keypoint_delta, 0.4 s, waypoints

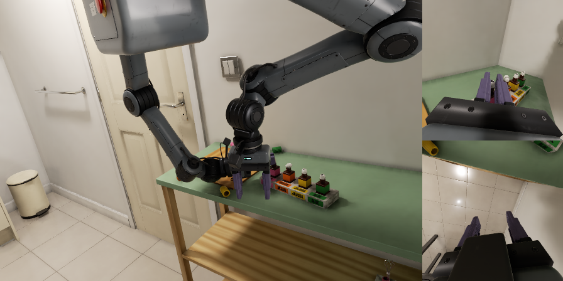R 48 415 678, 0 100 0, 97 0 -26, 60. L 136 448 925, 99 -10 -8, -8 0 -100, 14. Base. Camera 538, -5 36 93, 99 14 0

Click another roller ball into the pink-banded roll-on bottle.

R500500501 L500496500501502514499502487 B499500500
